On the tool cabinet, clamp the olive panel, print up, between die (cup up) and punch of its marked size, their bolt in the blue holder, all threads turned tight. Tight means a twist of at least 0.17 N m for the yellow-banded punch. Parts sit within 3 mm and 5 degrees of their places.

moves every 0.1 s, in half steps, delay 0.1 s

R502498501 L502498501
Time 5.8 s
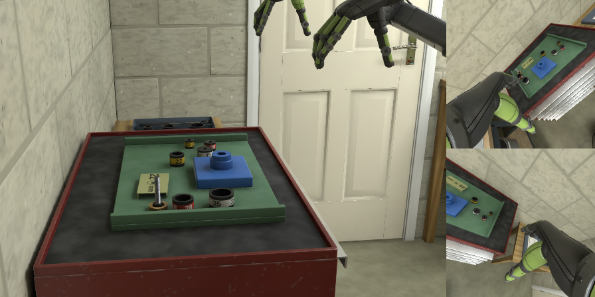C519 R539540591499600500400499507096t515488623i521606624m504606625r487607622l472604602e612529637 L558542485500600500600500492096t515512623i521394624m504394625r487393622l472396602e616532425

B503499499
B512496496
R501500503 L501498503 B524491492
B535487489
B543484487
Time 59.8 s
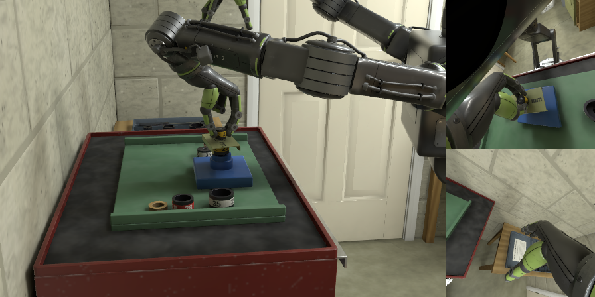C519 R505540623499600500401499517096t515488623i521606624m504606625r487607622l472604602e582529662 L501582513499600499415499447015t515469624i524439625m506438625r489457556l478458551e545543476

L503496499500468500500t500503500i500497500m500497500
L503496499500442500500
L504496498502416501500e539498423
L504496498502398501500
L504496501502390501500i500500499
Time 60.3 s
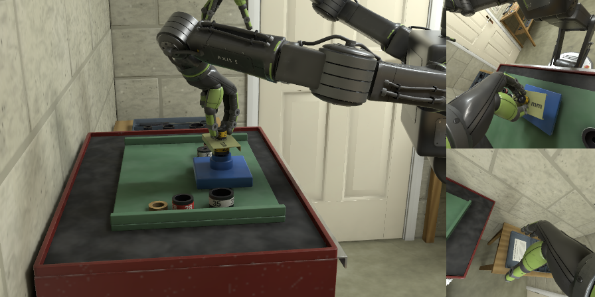C519 R505540623499600500401499517096t515488623i521606624m504606625r487607622l472604602e582529662 L501582513499600499453498412021t515472624i524436625m506435626r491457556l478458551e551543465

L503498502502390501500e566496421
L503498502502392501500
L502498501502396501500e557480454
L502498501502404501500
L503496502502412501500
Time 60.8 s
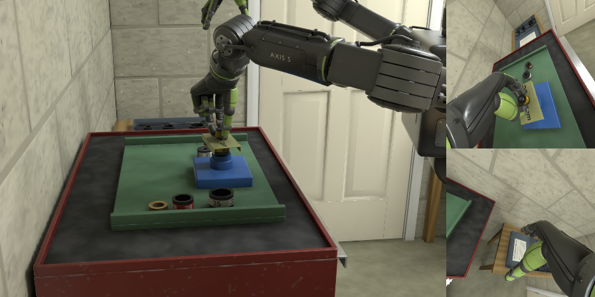C519 R505540623499600500401499517096t515488623i521606624m504606625r487607622l472604602e582529662 L501582513499600499548499413021t515472624i524436624m506435626r491457556l478458551e568541445

L503498502500414500500
L502498501500414500500e506464509
L501498503502412501500
L502496504501406503500e473480530
L503498502500400500500i500500501m500499500r500502504l500502504
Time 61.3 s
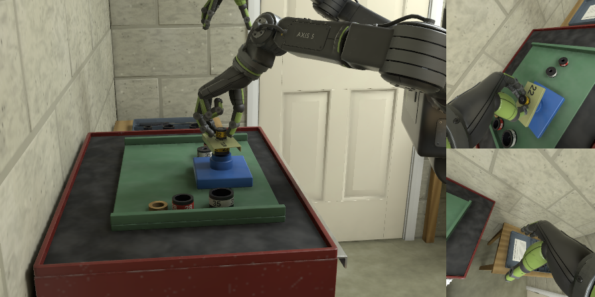C519 R505540623499600500401499517096t515488623i521606624m504606625r487607622l472604602e582529662 L501582513499600499597500475021t515472624i524436624m506435626r491457556l478458551e572533445

L502498501500396500500i500499501r499501504l500501503
L501498503500392500500r499502507l501502506
L502498504500388500500l500501503e448458593
L503498502500388500500r500501504l500500503e454460599
L503498499500388500500l500500502
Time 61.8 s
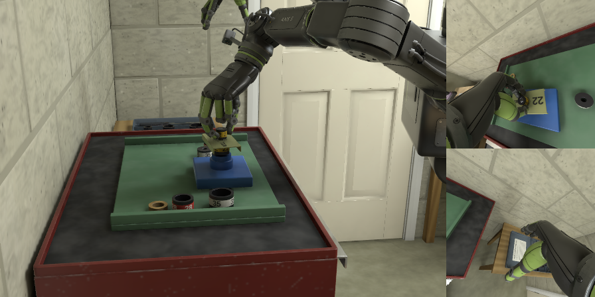C519 R505540623499600500401499517096t515488623i521606624m504606625r487607622l472604602e582529662 L501582514499600500573501568023t514472624i524435625m506434626r490459563l478461556e560525462

L504498501500388500500e458496589
L504500501500390500500r500500501e466496588
L503500499500392500500e477494583
L502498501502406501500i500499500l501500501
L502496501502424501500r500500501e483512544
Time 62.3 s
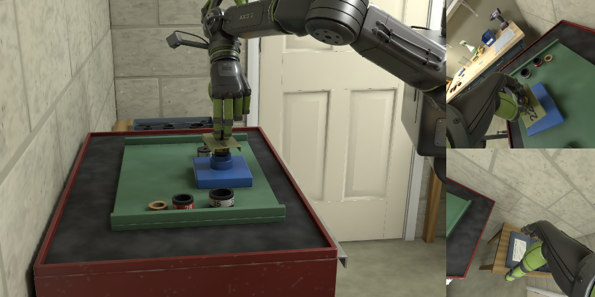C519 R505540624499600500401499517096t515488623i521606624m504606625r487607622l472604602e582529662 L501582513499600499471501596023t514472624i524435625m506434626r490460565l478461558e550522488

L503498499500454500500
L504498498500484500500l500500501
L504498498
hold
hold
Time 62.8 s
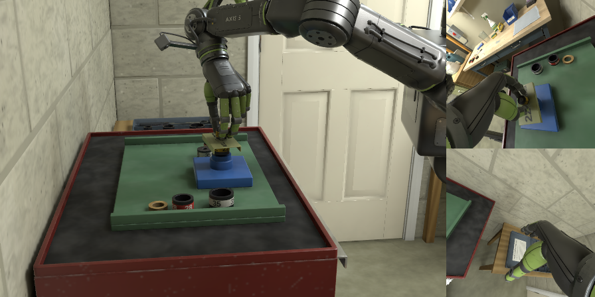C519 R505540624499600500401499517096t515488623i521606624m504606625r487607622l472604602e582529662 L501582513499600499452500588023t514472624i524434625m506434626r490460566l479461559e548523491

hold
Lt501496500i500504500m500505499
L501500498500504500500
L503502499500522500500t500496500i499504500
L503500499500546500500i499501500m500501500
L503498499500576500500t501491498i499503499m500503499r500500498l500500498e520478470
L501498498500598500500t501485495i499506498m500506497r500500497
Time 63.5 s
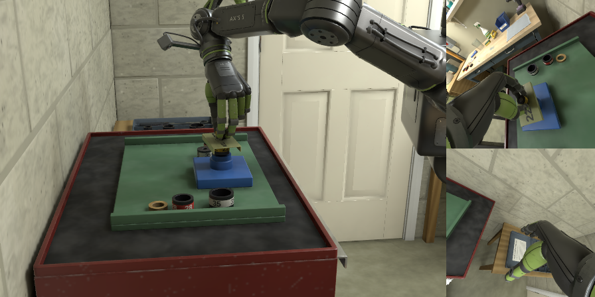C519 R505540624499600500401499517096t515488623i521606624m504606625r487607622l472604602e582529662 L501582513499600499469501595017t515470624i524438625m506438625r490460566l479461559e550522489

L501498498498608499500t501482494i499508497m500508496l501500497
L501498498498608499500t501482493i499508497m500509496r500500497e536490428
L501496498500608500500r500500497l501499498
L501496498500610500500l501499498e543514409
L501496498500610500500r500500497l500500498
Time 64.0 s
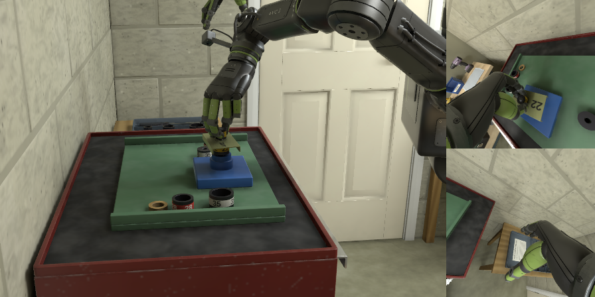C519 R505540624499600500401499517096t515488623i521606624m504606625r487607622l472604602e582529662 L501582514500600499562501578014t516467624i524439625m506439624r490460562l479460556e559518471

L501496498500608500500t500483494l500500498e545540410
L501496498500606500500
L501496498500602500500r500499497l500499498
L501496498500596500500e529542452
L501496498500588500500
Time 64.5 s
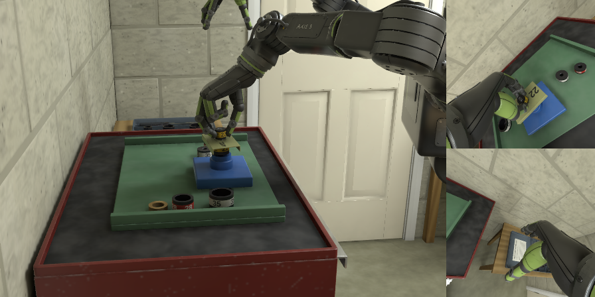C519 R505540623499600500401499517096t515488623i521606624m504606625r487607622l472604602e582529662 L501582514500600499599500488014t516467623i524439625m506439624r490460559l479460553e570530448

L500496500500586500500r500499499l500499499e500544481
L502496501501586498500e484554492
L502496501501586498500e472556503
L502496501501590498500r499499499l500500499e460554517
L502496501500598500500
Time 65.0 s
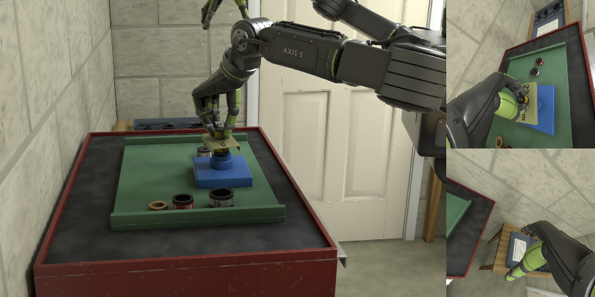C519 R505540623499600500401499517096t515488623i521606624m504606625r487607622l472604602e582529662 L501582513499600499559500420014t516467623i524439625m506439625r490458557l478458551e570542443

L503496502500606500500
L503496502500610500500
L503496502498612499500e430498588
L503498502498612499500e434486600
L503498502498602499500
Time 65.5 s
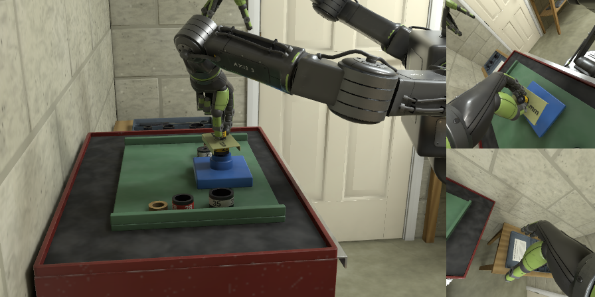C519 R505540623499600500401499517096t515488623i521606624m504606625r487607622l472604602e582529662 L501582513499600499466499406014t516467623i524439625m506438625r489458556l478458551e554547458

L504496501497588501500e459486588
L504496501497560501500e474478564
L503496499497528501500
Lt498486495i499506498m499507497r500499500
Lt498490497i499504499m499506498
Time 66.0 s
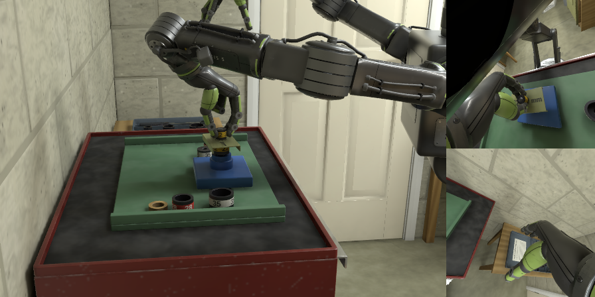C519 R505540624499600500401499517096t515488623i521606624m504606625r487607622l472604602e582529662 L501583513499600500415499447014t516467623i524439625m506438625r489458556l478458551e545544475

hold
hold
Lt499489497
L503494502
hold
hold
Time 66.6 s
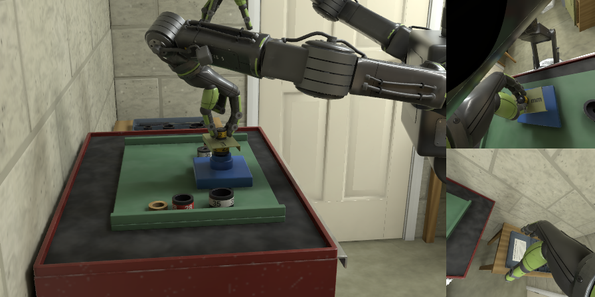C519 R505540623499600500401499517096t515488623i521606624m504606625r487607622l472604602e582529662 L501582513499600499415499447014t515468624i524438625m505438625r490457556l478458551e545543476

Lt500486496i499508498m500509497
Lt499488496i499507498m500508497
Lt499491497i499505499m500506498
Lt500497499i500501499m500502499
L504494501500496500500t500501500i500498500m500498500
L504494501500478500500t500503500i500496500m500497500
L504494501500454500500t500502500
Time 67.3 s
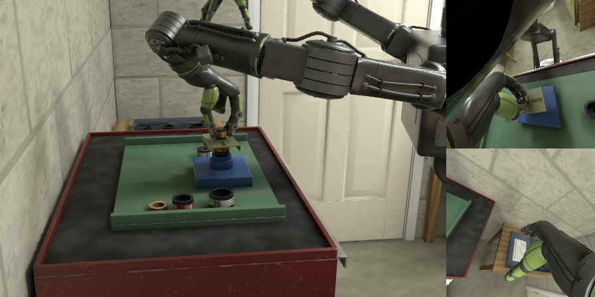C519 R505540623499600500401499517096t515488623i521606624m504606625r487607622l472604602e582529662 L501582513499600499417499444017t515469624i524437625m505437625r490457556l478458551e546543474

L503496499500424500500e530500436
L503498499502402501500i500501500m500499500
L504498498502392501500i500501500m500499500r500501501l500501501e561498408
L503498499502390501500t500501500r500501502
L503498502502392501500i500499500r500500504l501503503
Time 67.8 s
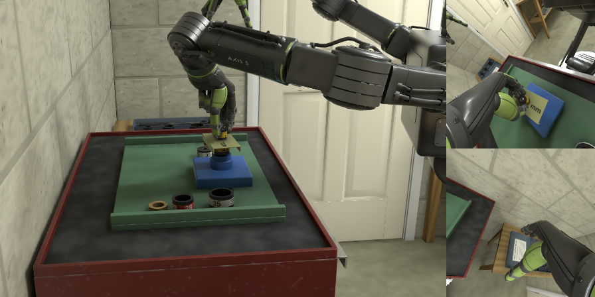C519 R505540623499600500401499517096t515488623i521606624m504606625r487607622l472604602e582529662 L501582513499600498474498403020t515471624i524436625m505435625r490457556l478459551e556543457

L503498502502394501500r500500504l501501505e560484446
L503498502502402501500m501499500r500501504
L503498502502410501500i500499500r500500503l501500503e535476480
L502498501500412500500t501501500r500500502
L502498501500414500500r500500502l500500502
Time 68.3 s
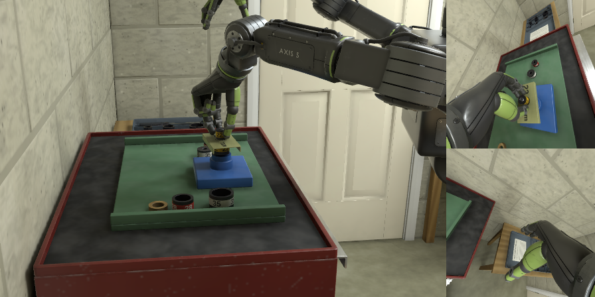C519 R505540623499600500401499517096t515488623i521606624m504606625r487607622l472604602e582529662 L501582513499600499563500422022t514472624i524435625m506434625r490458562l478461556e571539444

L502498504502414501500r500500502l500500502
L502498504501410503500e481474526
L502498501499402502500r500501501l501500502e465478539
L501498503500396500500r500501501
L501498503502392501500e450458575
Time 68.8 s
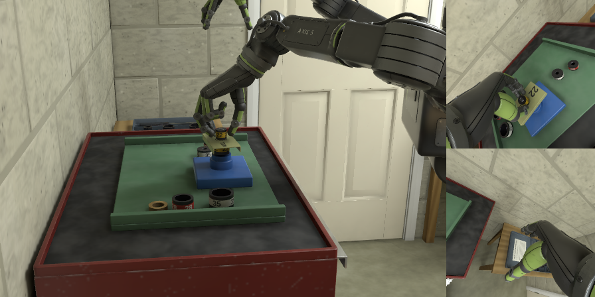C519 R505540623499600500401499517096t515488623i521606624m504606625r487607622l472604602e582529662 L501582514499600499600501495023t515473624i524434625m506434625r490458564l478461559e569532448

L502496501502390501500r500501501
L503496502500388500500e452458598
L503498502500388500500r500501501
L504498501500388500500e460486593
L504500501501390498500e464496587
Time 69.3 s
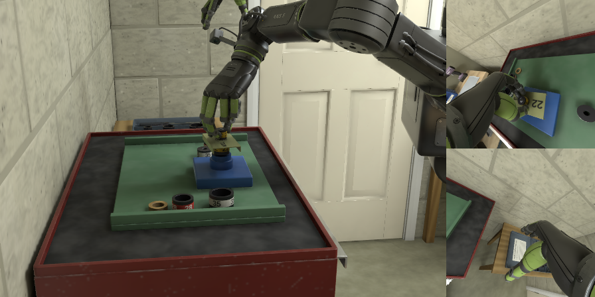C519 R505540624499600500401499517096t515488623i521606624m504606625r487607622l472604602e582529662 L501582514498600500546501589023t515473624i524434625m506434625r490460566l479461560e554522475

L503498499501390498500e473494585
L503500499500400500500e479500572
L503498499500416500500
L503498499502442501500
L503498499502474501500
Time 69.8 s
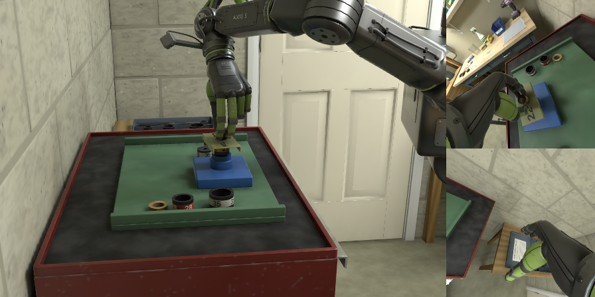C519 R505540624499600500401499517096t515488623i521606624m504606625r487607622l472604602e582529662 L501582514499600499463501593023t515473624i524434625m506434625r490460566l479461560e549522490

hold
hold
hold
hold
L501500498
L502500497
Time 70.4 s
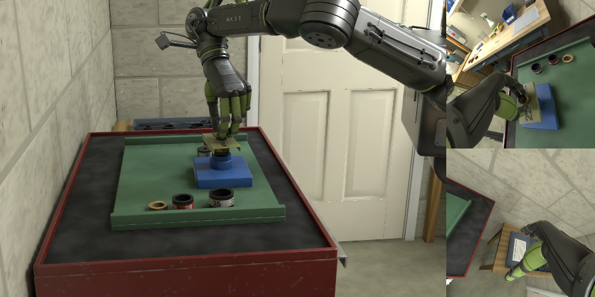C519 R505540624499600500401499517096t515488623i521606624m504606625r487607622l472604602e582529662 L501582514499600499453500588023t515473624i524434625m506434625r490460566l479461560e548524491

L502500497e500498507
hold
hold
hold
Lt500496500i500504500m500505500
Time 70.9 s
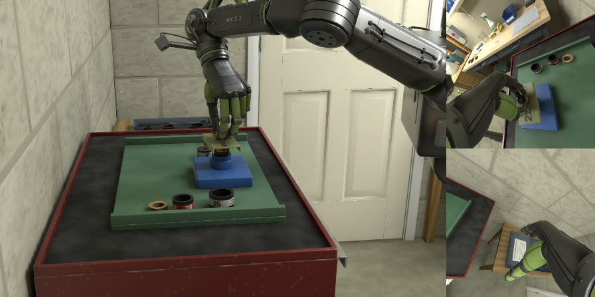C519 R505540624499600500401499517096t515488623i521606624m504606625r487607622l472604602e582529662 L501582514499600499453500588023t515473624i524434625m506434625r490460566l479461560e549523491

L502498497500504500500
L502498497500522500500m500505500
L503498499500546500500t500501500i500499500m500501500
L503498499498574499500t500493498i499502499m500503498r500500499l500500499
L501498498497596501500t501485495i499506498m499507497r500500497l500500497e528474454
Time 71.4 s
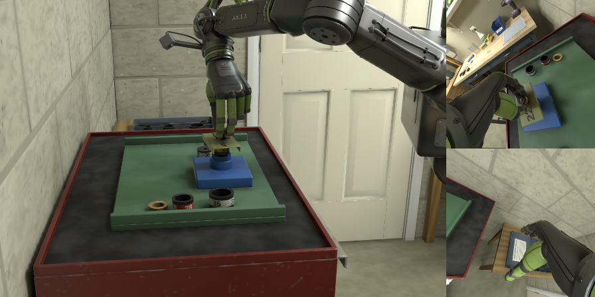C519 R505540624499600500401499517096t515488623i521606624m504606625r487607622l472604602e582529662 L501582513499600499476500597018t515471624i524437625m506438626r490460566l479461560e550522489

L501498498499608502500t502480493i499509497m499509495
L502496497500610500500t501482494r500500497l501500497
L502496497498608499500i499509497m500509496r500500497l501499497e540502418
L501496498498608499500
L501496498500610500500t500482494m500508497r500500497l500500498e545528407
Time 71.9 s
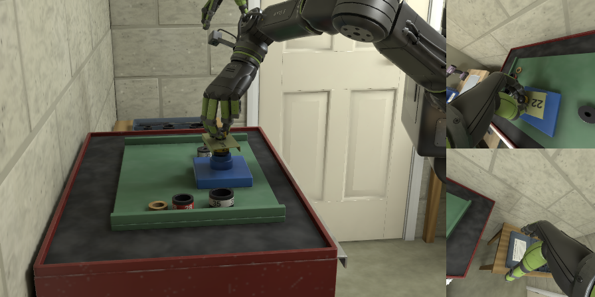C519 R505540624499600500401499517096t515488623i521606624m504606625r487607622l472604602e582529662 L501582514499600499577501563013t516468623i524439624m506440624r490460561l479460555e561519466

L501496498500608500500r500499497l500500498
L501496498500606500500
L501498498500602500500r500499498l500499498e537548436
L501496498500596500500
L500496500501588498500r500499498l500499498
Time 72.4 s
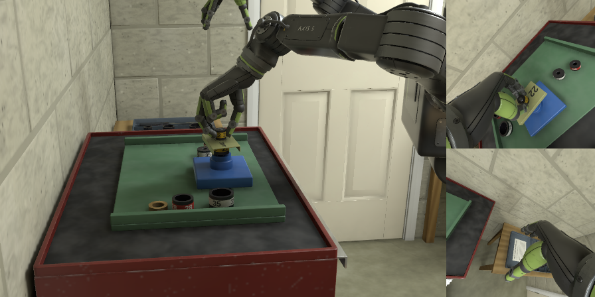C519 R505540623499600500401499517096t515488623i521606624m504606625r487607622l472604602e582529662 L501582514499600499598501479013t516467623i524439624m506439625r490459558l479460553e571529448

L500496500501584498500
L500496500501584498500e487550491
L502496501500586500500r499499499l500499500e473558501
L503496499501592498500e457558517
L503496499501598498500
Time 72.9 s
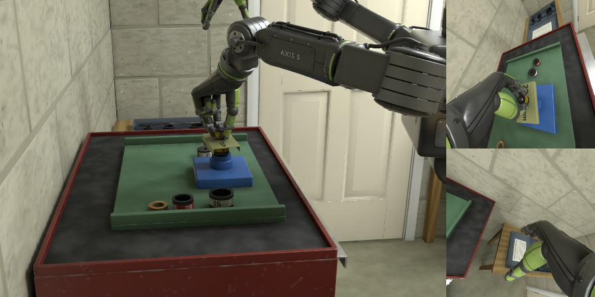C519 R505540623499600500401499517096t515488623i521606624m504606625r487607622l472604602e582529662 L501582513499600498553499415013t516467623i524439624m506439625r490458556l478458551e570542443

L502496501500606500500
L503496502500610500500
L503496502500610500500e429500585
L503496502498610499500e431486601
L503496502498602499500
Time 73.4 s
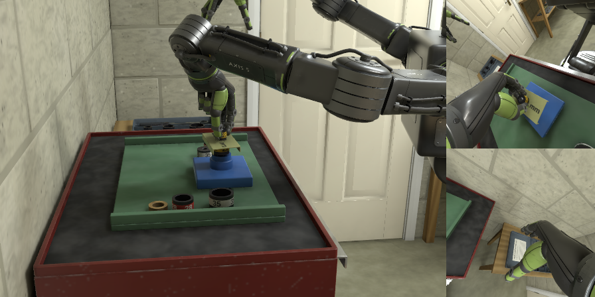C519 R505540623499600500401499517096t515488623i521606624m504606625r487607622l472604602e582529662 L501582513499600500457499410013t516467624i524439624m506439625r489458556l478458551e554548458

L503496502497588501500e458486589
L504496501497560501500e475480563
L503496499497526501500
L504496498
hold
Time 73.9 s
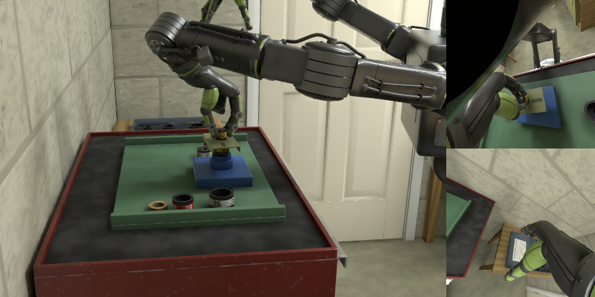C519 R505540624499600500401499517096t515488623i521606624m504606625r487607622l472604602e582529662 L501583513499600499416499446013t516467624i524439624m506439625r489458556l478458551e545544475

L503496499500500500500
hold
Lt499483494i498509497r500499500
hold
hold
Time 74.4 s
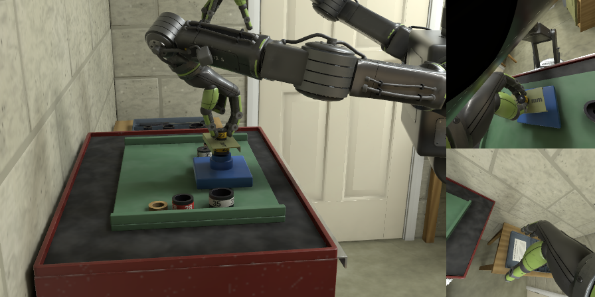C519 R505540623499600500401499517096t515488623i521606624m504606625r487607622l472604602e582529662 L501583513499600499416499446013t515467623i524439624m506439625r490457556l478458551e545544476

L504494501
hold
hold
Lt500487496i499507498m500507497
L503496502500496500500t500496499i499502499m500502499
L503496502500478500500t500501500i500499500m500499500
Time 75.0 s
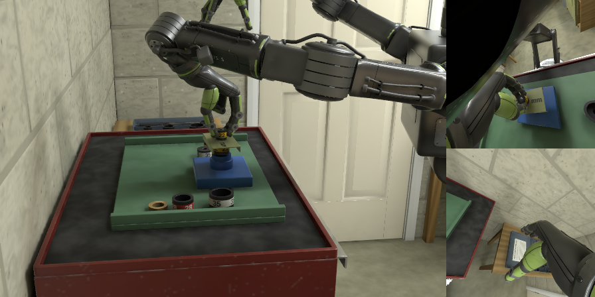C519 R505540623499600500401499517096t515488623i521606624m504606625r487607622l472604602e582529662 L501582513499600499416499446013t515467624i524439624m506439625r490457556l478458551e545544475

L503496499499454502500t500502500i500497500m500497500
L502496497501426503500e532500433
L503496499502402501500t500501500
L503498499503392499500e562500409
L503498499502390501500
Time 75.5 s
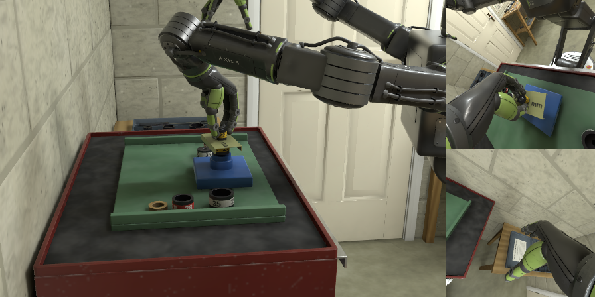C519 R505540623499600500401499517096t515488623i521606624m504606625r487607622l472604602e582529662 L501582513499600498455498411019t515470624i524436625m506436625r490457556l478458551e553544461

L504498501500390500500i500501500m500499500r500501501l500500501
L503498502502394501500e559482448
L501498503502402501500r500500501
L502498501502410501500
L503500502502414501500e523476491
